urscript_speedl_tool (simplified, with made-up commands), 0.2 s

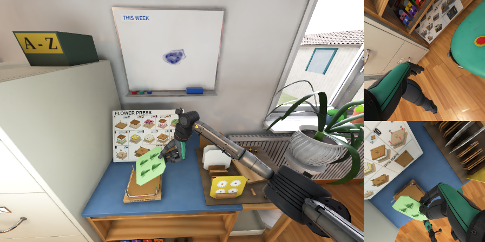R -82 413 409, -82 56 -16, 52 82 23, 0, tips 15 39 124, 24 52 126, 6 53 125, -10 43 56, -22 42 51. L -375 936 -91, -17 92 -35, 7 -34 -94, 96, tips 15 12 123, 21 -106 124, 4 -106 125, -13 -107 122, -28 -104 102. Base. Head -3 26. Camera 1392, 0 50 87, 100 0 0

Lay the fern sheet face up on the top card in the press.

right: speedl(in_tool([0.004, 0.043, 0.090, 0.37, 0.28, 0.50]), a=5)
right: rq_move(255)
right: set_thumb([0.000, 0.000, 0.000])
right: set_index([0.000, 0.000, 0.000])
right: set_middle([0.000, 0.000, 0.000])
right: set_ring([0.000, 0.000, 0.000])
right: set_little([0.000, 0.000, 0.000])
left: speedl(in_tool([0.000, 0.000, 0.000, 0.00, 0.00, 0.00]), a=5)
left: rq_move(0)
left: set_thumb([0.000, 0.000, 0.000])
left: set_index([0.000, 0.000, 0.000])
left: set_middle([0.000, 0.000, 0.000])
left: set_ring([0.000, 0.000, 0.000])
left: set_little([0.000, 0.000, 0.000])
set_base([0.000, 0.000, 0.00])
set_head([0.00, 0.00])
